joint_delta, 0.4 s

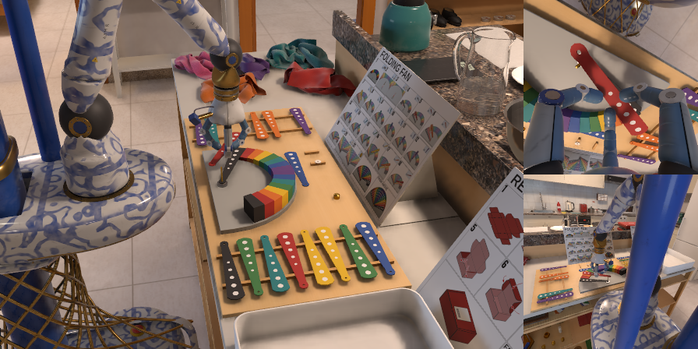R joints 11 11 23 132 -3 39 -72, 367 67 881, -4 3 -100, 7 100 3, 26, tips 0 -21 132, 20 10 132, -17 8 132. Torso joints 482. Base. Camera 216 -1170 1573, 16 84 -52, 98 -20 -2

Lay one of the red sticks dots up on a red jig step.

R500501497502496499504485t500502499i495499498m503500499 B500500500
